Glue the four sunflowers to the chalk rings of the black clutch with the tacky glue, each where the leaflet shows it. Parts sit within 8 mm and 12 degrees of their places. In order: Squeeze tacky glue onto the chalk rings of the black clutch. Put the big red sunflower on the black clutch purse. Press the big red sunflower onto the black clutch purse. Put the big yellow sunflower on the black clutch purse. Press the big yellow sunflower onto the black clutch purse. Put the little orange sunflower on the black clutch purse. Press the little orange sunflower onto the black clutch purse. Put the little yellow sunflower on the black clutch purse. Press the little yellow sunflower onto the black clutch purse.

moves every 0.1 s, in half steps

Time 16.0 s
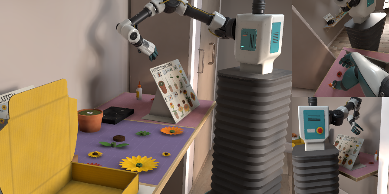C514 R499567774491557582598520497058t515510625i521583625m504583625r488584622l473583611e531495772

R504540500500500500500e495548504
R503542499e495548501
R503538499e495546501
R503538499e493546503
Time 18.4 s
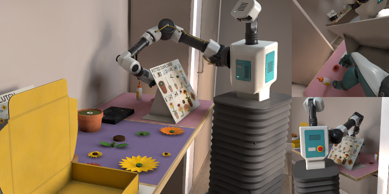C514 R498605780485551585598517507058t515510625i521583625m504583625r488584622l473583611e526532776

R498556550519476493500
R499554551517476492500
R500550549516476489500
R501546548515476488500
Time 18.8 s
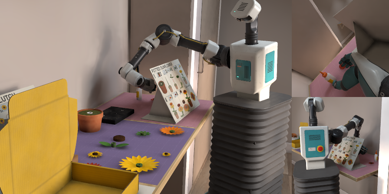C514 R497617790474541587596508525058t515510625i521583625m504583625r488584622l473583611e523539774

R503540542513478489500
R503530533510482492500
R503520523506488494500
R502512515505492496500
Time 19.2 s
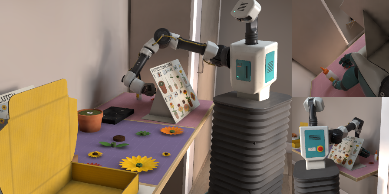C514 R496623797466538586593501537058t515510625i521583625m504583625r488584622l473583611e522544774

hold
hold
R503496499
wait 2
R495504523
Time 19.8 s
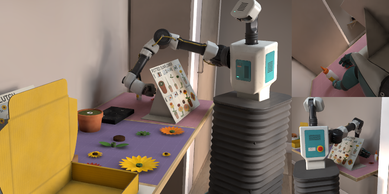C514 R496623797465537586593500538058t515510625i521583625m504583625r488584622l473583611e521545774

R487514544498502499500t500501500i500499500r500498500l499502498
R483520558t500505500i500497500m500499500
R482520557t500503500m500497500r500497500l500502498
R485516547t500504500m500498500l500499499
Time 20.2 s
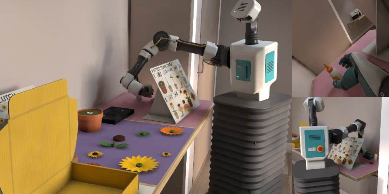C514 R493628808466538586593500537053t515513625i521581625m504582625r488582622l472584609e521549780

R490512536t500499500m500500501
R494506522t500499500m500499500
R497502512t500499500
hold
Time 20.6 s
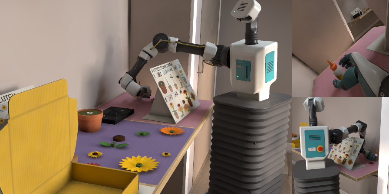C514 R490630813466538586593500537053t515513625i521581625m504581625r488581622l473582609e521551782

hold
Rt500505500i500495500m500495500r500495500l500494500
hold
Rt500505500i500495500m500495500r500495500l500494500
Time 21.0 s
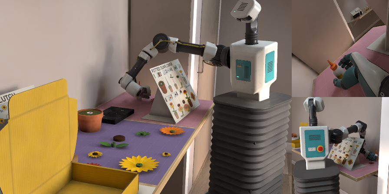C514 R490630813466538586593500537044t515517625i521576625m504576625r488577622l472577609e521551782

Rt500504500i500495500m500495500r500495500l500494500
Rt500504500i500495500m500495500r500495500l500494500
Rt500504500i500495500m500495500r500495500l500494500
Rt500505500i500495500m500495500r500495500l500495500
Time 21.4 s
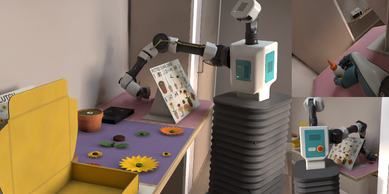C514 R490630813466538586593500537033t515522625i521570625m504570625r488571622l472570609e521551782

Rt500505500i500495500m500495500r500495500l500495500
Rt500501500i500495500m500498500r500495500l500495500
Rt500504499i500499499r500495500l500498500
Rt500510498i500497499m500498499
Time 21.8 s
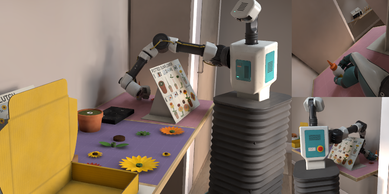C514 R490630813466538586593500537031t515522625i521568625m504568626r488565622l472565609e521551782

Rt501516496i500495498m500497498
Rt501516496i500493498m500496498r500497499
Ri500492498l500499500
Rt500514497m500495499
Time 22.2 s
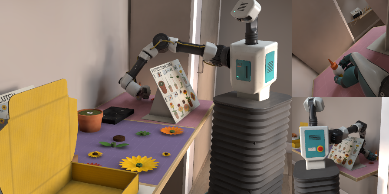C514 R490630813466538586593500537029t516525624i521568625m504568625r487565622l472565609e521551782

hold
hold
hold
R503486502
R502472501499500502500
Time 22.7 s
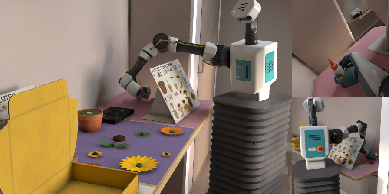C514 R490629813466538586593500537029t516524624i521568625m504568625r487564622l472564609e521551782

R501454498498500503500
R498446492494500506500
R486456477485502512500
R474474463478504521500
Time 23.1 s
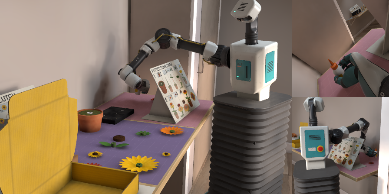C514 R488621810464542583593508536029t516524624i521568625m504568625r487564622l472564609e524546789

R464486455473506525500
R462488451471506524500
R462486451471504524500
R462484451472504527500
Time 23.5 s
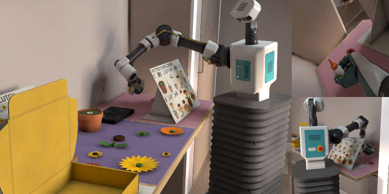C514 R479619799459552575591531528029t516524624i521568625m504568625r487564622l472564609e525541787

R460480450472506527500
R460476447472506527500
R460472447473504525500
R461468445470504526500t499515497
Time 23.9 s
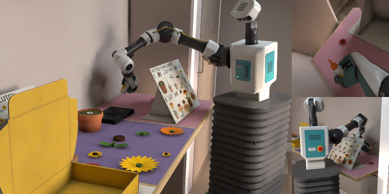C514 R470615788452558566584552516029t516524624i521568625m504568625r487564622l472564609e526536785

R461466445470504526500
R459462444472504527500
R459456444472504527500
R461454445471504524500
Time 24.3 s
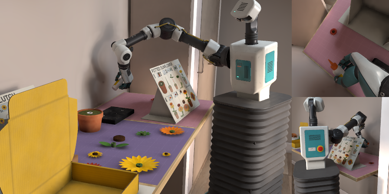C514 R461608776443561555573568500029t515524625i521568625m504568625r487564622l472564609e528531783

R465464446469502523500
R470480442469500521500
R482508442467494515500
R494530440465490511500
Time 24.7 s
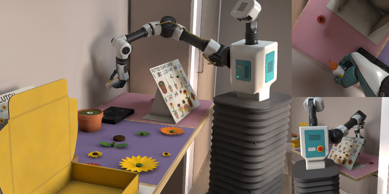C514 R455606763435564540564575484029t515524625i521568625m504568625r487564622l472564609e529529783

R502540440463488510500
R505540438463488508500
R508538437463490508500
R509534435462492509500
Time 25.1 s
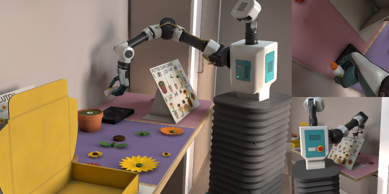C514 R455615749429568518561573469029t515524625i521568625m504568625r487564622l472564609e529531787

R509526435460494511500
R510522438460496511500
R510516441463498510500
R511512443463502510500
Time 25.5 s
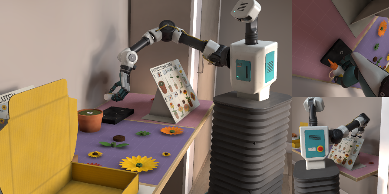C514 R456619735424565499556566450029t515524625i521568625m504568625r487564622l472564609e529535791

R510506445462504512500
R510502450464506513500
R508496456464510513500
R509494463465512511500
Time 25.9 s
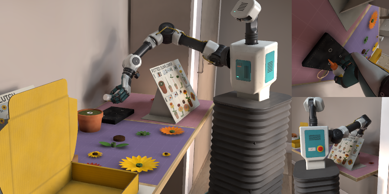C514 R456619725418556489547555431029t515524625i521568625m504568625r487564622l472564609e529538795

R507490469467514512500
R506488475467516512500
R506486483468520513500
R505486491471524513500t498514496r501496499
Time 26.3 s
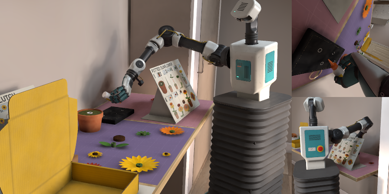C514 R456617720412547489533541415029t515524625i521568625m504568625r487564622l472564609e529543800

R505484499473526509500
R506486506476528509500
R508488514478530510500
R508490521480532509500
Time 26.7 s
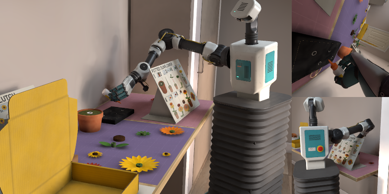C514 R456616722409541500512527404029t515524624i521567625m504568625r488564622l472564609e530547804

R507490523484528507500
R507494523491524504500
R506496518493518503500
R504496512496512502500
